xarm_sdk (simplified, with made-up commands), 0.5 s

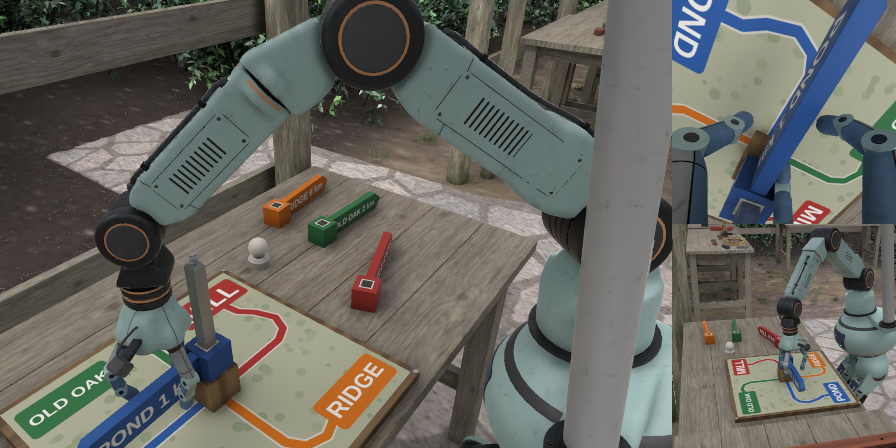R 398 387 854, -4 5 -100, 100 1 -4, 66, tips 0 -43 148, 35 24 146, -33 17 148. Base. Camera -100 651 1434, 51 -68 -52, -80 -60 1
arm.set_servo_cartesian([397.7, 387.0, 853.9, -177.7, -3.1, 90.5])
arm.set_gripper_position(394)
arm.move_thumb(0.0, -43.2, 148.4)
arm.move_index(35.3, 24.4, 145.8)
arm.move_middle(-32.6, 17.1, 148.4)
base.move(0.0, 0.0, 0.0)

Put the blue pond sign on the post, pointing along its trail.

arm.set_servo_cartesian([399.9, 387.5, 857.9, -177.6, -3.1, 90.4])
arm.set_gripper_position(385)
arm.move_thumb(0.0, -40.2, 146.4)
arm.move_index(34.2, 20.4, 146.8)
arm.move_middle(-35.1, 20.2, 146.7)
